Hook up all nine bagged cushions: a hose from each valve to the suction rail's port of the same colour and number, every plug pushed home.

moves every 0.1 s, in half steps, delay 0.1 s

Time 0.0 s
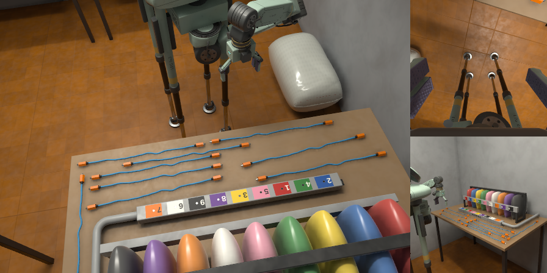C558 R520716452500600500409500460120e572695513

hold
E501510
E502535
E504565
E505585
E505586
E504563
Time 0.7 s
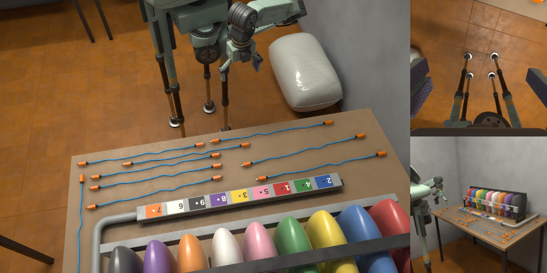C558 R520716452500600500408500460120e572695513

hold
hold
hold
hold
hold
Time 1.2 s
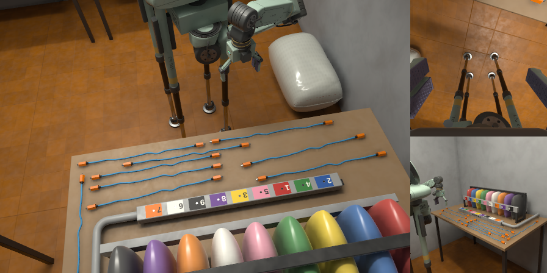C558 R520716452500600500408500460120e572695513

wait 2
E508488
E523463
E541434
E551417
E549422
E533447
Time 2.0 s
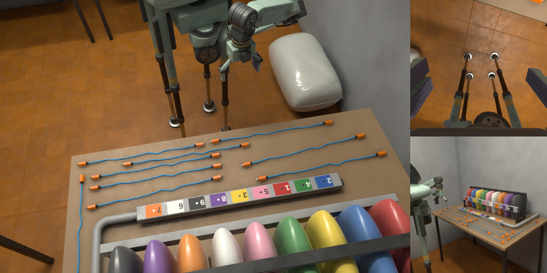C558 R520716452500600500408500460120e572695513

hold
hold
hold
hold
hold
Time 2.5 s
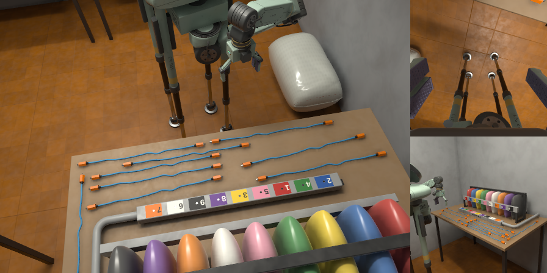C558 R520716452500600500408500460120e572695513

hold
B500500499
B503504490
B507510474
B512517456
B516522444
B518523439
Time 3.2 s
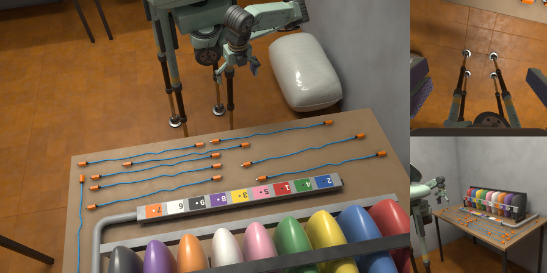C558 R515716445500600500405500470120e574695500

B516522442
B513518452
B508512469
hold
hold
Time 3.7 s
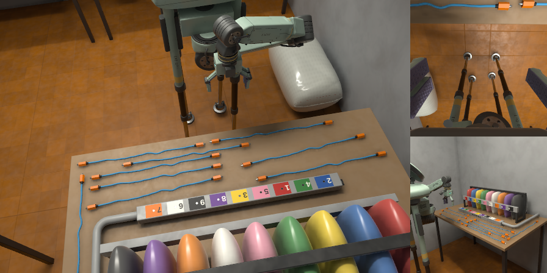C558 R508716436500600500401500485120e575695483

B500500500
R500494500
R500482498e500482500
R500464500e500464500
R500452502e500452500
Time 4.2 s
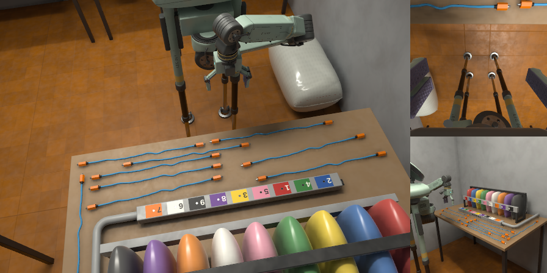C558 R508713436500600500401500484120e574694482

R500448500e498450498
R500450500e498452498
R500452500e498454500
R500464500e500462500
R500478500e502470500
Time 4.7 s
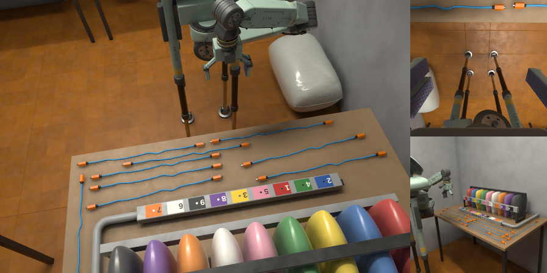C558 R508699437500600500401500485120e574679482

hold
hold
hold
hold
hold
hold
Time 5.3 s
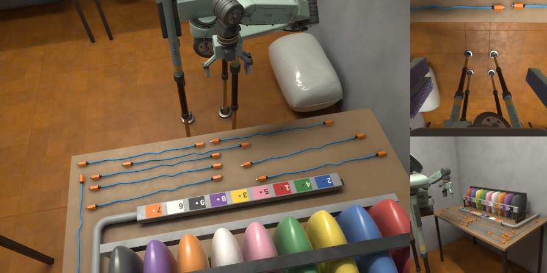C558 R508698437500600500401500485120e575677482

R500502498500498500500
R499504494500494502500
R498506490497492504500
R494506487495488505500
R494508485495486505500
R495512479495482507500e502500514
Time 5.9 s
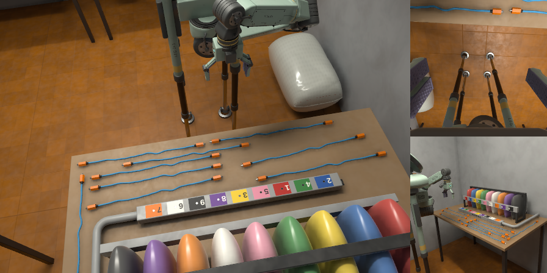C558 R507699435498600498402497479120e575678483

R494514475495478509500e501500516
R492514470492476511500e504504515
R493516467490472513500e504506515
R496518463490470515500e505506519
R496518461491466517500e505506521
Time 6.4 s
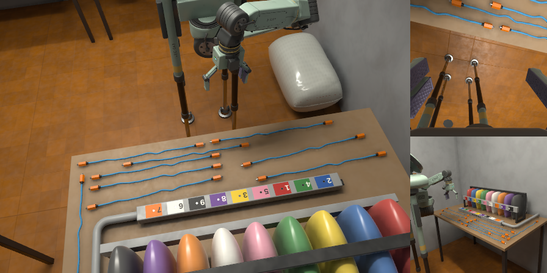C558 R506703427490599491410487459120e575678486

R497518455489464517500e505506521
R499520451489462519500e505508523
R504520448487458520500e504508527
R506520446486458522500e504508529
R509518443486456524500e503506531
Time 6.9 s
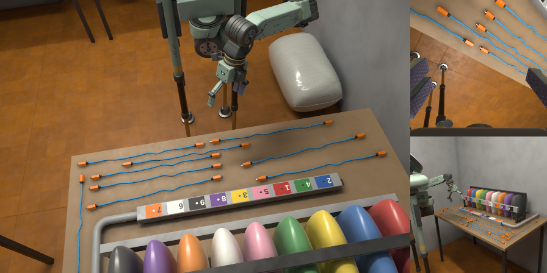C558 R505709414479595475435467431120e577680493

R513518441486454526500e503508531
R517518440485452530500e505512535
R523516441485452532500e504512537
R527514442483450534500e502512539
R531512444482452536500e502514541
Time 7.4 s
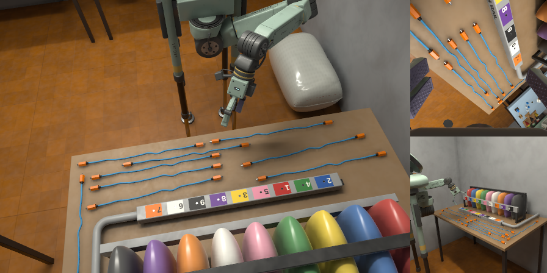C558 R509713399471585456475449418120e577682499

R537510447482454538500e499512542
R540506450481454542500e499514542
R543504456481456544500e497512544
R544502464481458546500e495510546
R547500469478462547500e495512548
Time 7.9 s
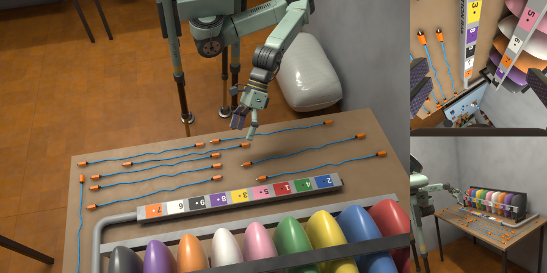C558 R520716384468562428536438430120e577685512

R546496475476468547500e493512543
R544492478475476543500e494510538
R539490482472484536500e494506527
R537488482469490528500e495502517
R541488482465494519500e496500510
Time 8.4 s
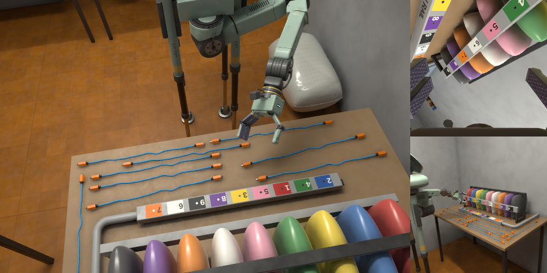C558 R531714378468531410572447456120e575687520

R545486485462496510500e499500504
R548482489461494504500e500496500
R552476494457492503500e501496494
R555464498455490505500e502498488
R556450503452486509500e504504484
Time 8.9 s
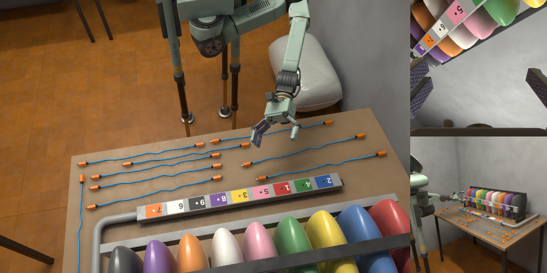C558 R542710375471499404578441477120e575687520

R560436507449482512500e507508481
R569430513447478514500e509512479
R574432520449474518500e510514475
R581434529449468530500e511518471
R584438533452466549500e513524472
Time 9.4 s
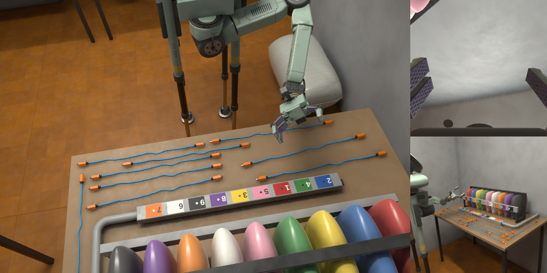C558 R562692379494450414585452522120e577689514

R576454530461472567500e513526470
R559478521472482577500e511526469
R544504515480488578500e510526473
R536526514486488579500e509528471
R528544514490488575500e508524473
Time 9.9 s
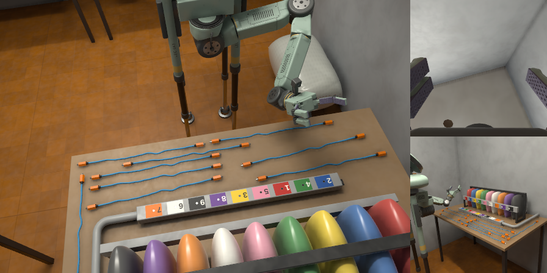C558 R577685385541440432589510545120e580694508

R516562517497486574500e508524473
R503578519501486573500e508526473
R488586522506486568500e508526475
R478594527512486565500e504524472
R467594529517488559500e504522476
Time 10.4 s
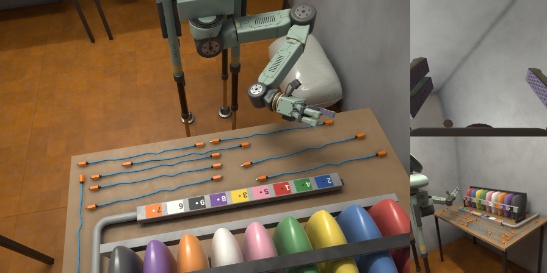C558 R581702390578479441557562554120e581700501

R459592530517490557500e502516476
R456584525515490557500e502510474
R460574512511492558500e501504478
R464560496503494561500e499494484
R464550486494492564500e500486490
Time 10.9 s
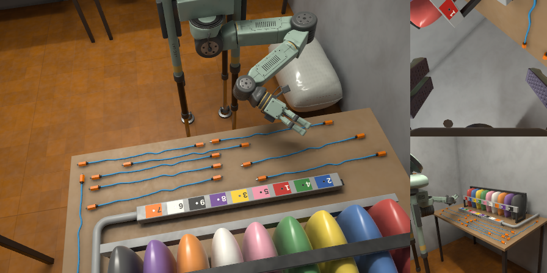C558 R571725397581529449516573567120e582704496

R459540479490490567500e498484490
R453530478487488569500e497480493
R447520480487486569500e498482498
R440512483490484567500e497484493
R431502485489482569500e497484495
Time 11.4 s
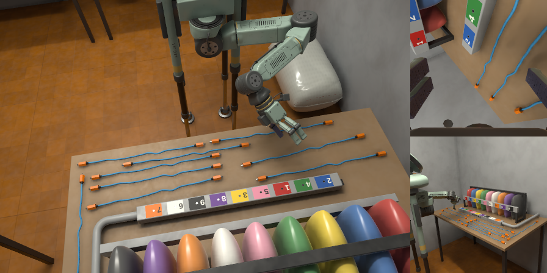C558 R560735392556567451463572558120e581700493

R425492486492480567500e497482493
R423482490492478567500e497486495
R425476490494478564500e496484497
R429466491498476564500e496482497
R445460491502470563500e496484497
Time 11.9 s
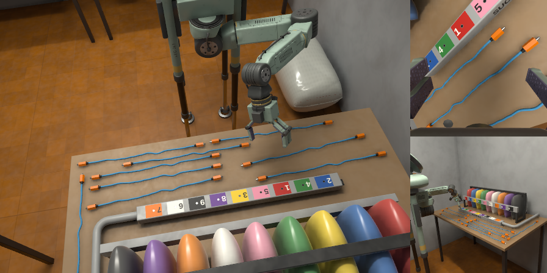C558 R538732389513587453414534539120e580694491

R485462492507462556500e497486504
R542474492514456541500e497484508
R591492498521456523500e496482510
R614506508523460510500e496484510
R621510517522462503500e496484512
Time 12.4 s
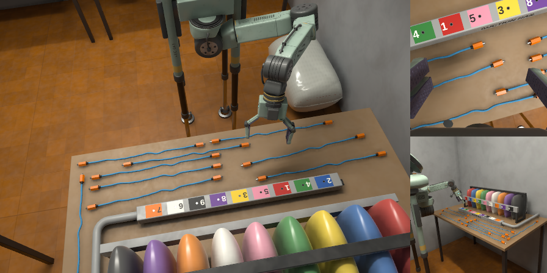C558 R546725387495593464400496505120e579689492

R616510524520464501500e496484512
R607506529520466501500e496484510
R600504534518468501500e496486510
R589504536518470501500e496488510
R585502540516470500500e495484505
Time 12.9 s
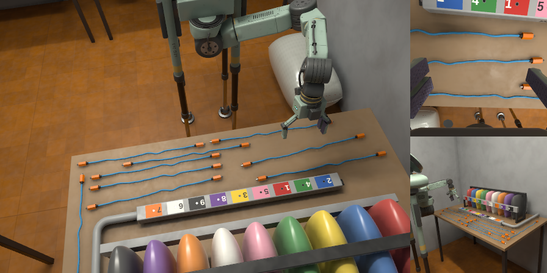C558 R574727394500598480404495473120e579686495

R575500538514474500500e495484507
R565500538512476502500e497488508
R555500535512480502500e497492506
R549498534510482502500e497492504
R544496531510484502500e497492504
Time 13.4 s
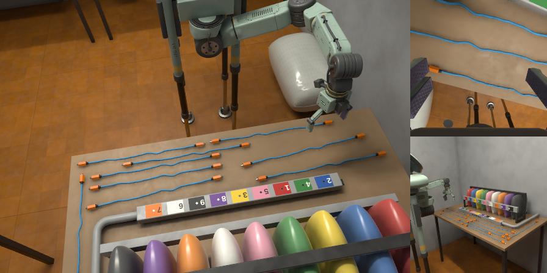C558 R592727404501600493413497451120e578683497

R538496528508484501500e497492504
R531498525506486501500
R525498520506490501500
R518498515504492499500
R512498512504494499500
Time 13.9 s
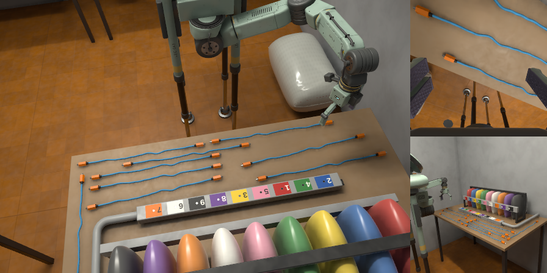C558 R601726411500600498419499441120e577682498

R507500507
R504500503
hold
hold
hold
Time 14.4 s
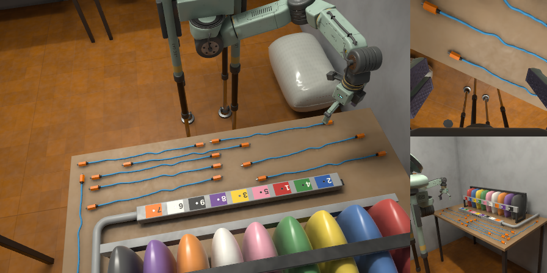C558 R602726413500600500421500439120e577682498

R473502490500494500460
R445506479500488500460e496490497
R418510469498482498460e495484491
R401512462498474498460e494484485
R389514458498470498460e494482475
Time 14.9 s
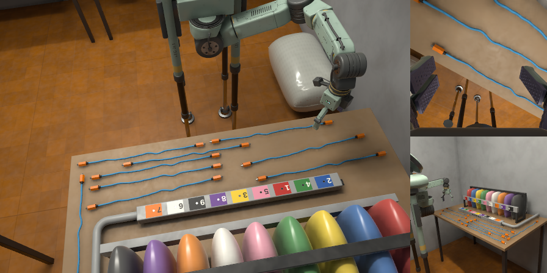C558 R589728408502600500428501431103e577680497

R389514460498470498460e495488467
R391514461498468498460e501508458
R389514458498466500460
R391514459498464500460
R389512460498464498468e492506432
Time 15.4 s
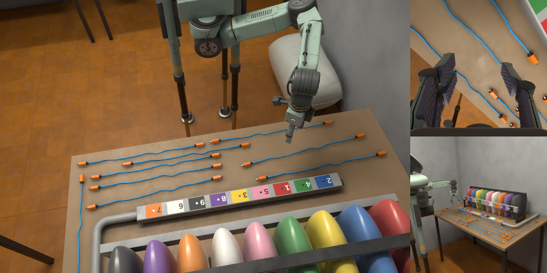C558 R557732396504600499454501411053e575678484

R391512461498464498500e489508425
R391514459498464498500
R389514458498464498500e475506413
R391514461498464498500e473514413
R389514460498464498500
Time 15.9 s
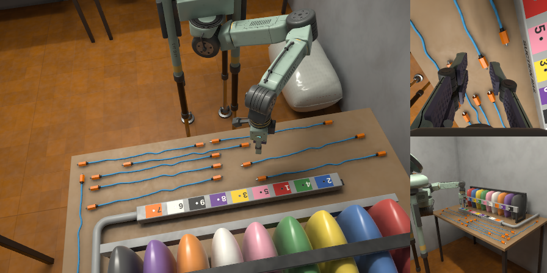C558 R527735385508600500486501401030e570680462

R391514461498466498500
R391518461498468498500
R393530461498470498500e440496418
R406552465498474500500e445506427
R423568472498478500500
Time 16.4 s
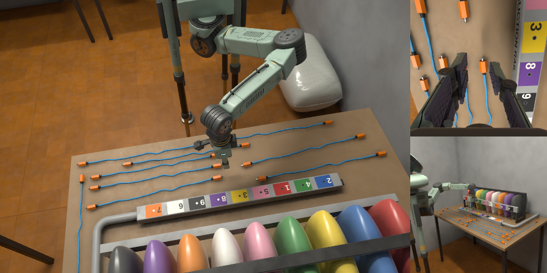C558 R501741376510599502512501401030e558679443

R456568483498488500500
R479558493
R496530499
R500510500
hold
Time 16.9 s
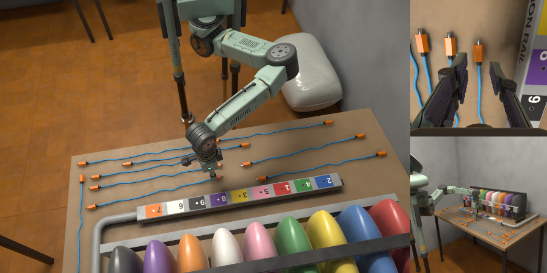C558 R493755373511599502520500402030e552685433

hold
R502512500500498500500
R502526500500496500500
R502536500500496500500
R502538500e502512498
R500530502
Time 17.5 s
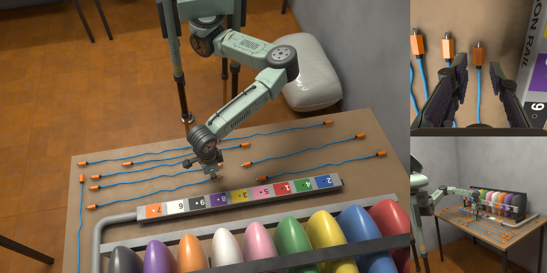C558 R493760373510599502522500402030e552688433

R500520500
R500510500
hold
hold
hold
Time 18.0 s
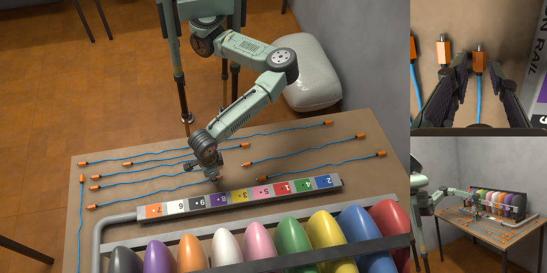C558 R493764373510599502522500402030e552689432

R500502500
R500504500
R500506500
R500506500
R500504500
R500504500
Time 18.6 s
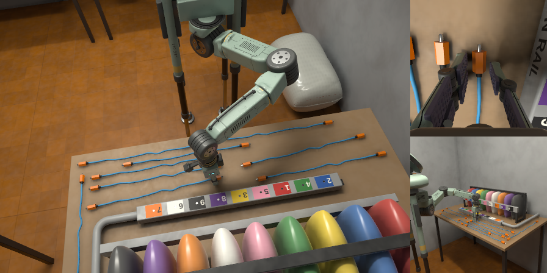C558 R493765373510599502522500402030e552689432

R500504500
R500506500
R500500500
hold
hold
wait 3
